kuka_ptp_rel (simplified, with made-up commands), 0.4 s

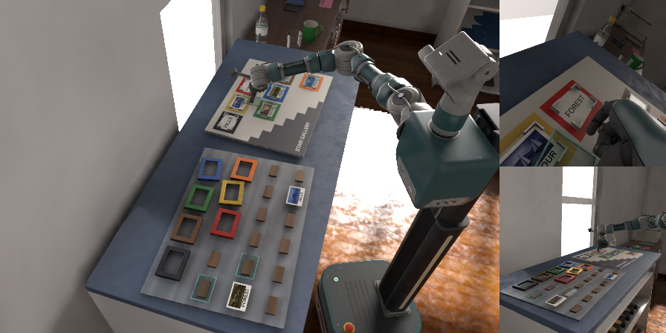R joints 54 78 -67 77 45 -82 115, 459 -652 43, 13 -9 -99, -27 -96 5, 33, tips 15 14 109, 15 80 111, 6 44 75, -10 40 66, -21 39 60. Torso joints 713. Base. Camera 636 698 1144, -8 -65 -75, -99 11 1

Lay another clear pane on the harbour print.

PTP_REL {A1 -1.10, A2 -0.15, A3 0.14, A4 -0.99, A5 1.53, A6 2.27, A7 0.22}
GRIP(33.5)
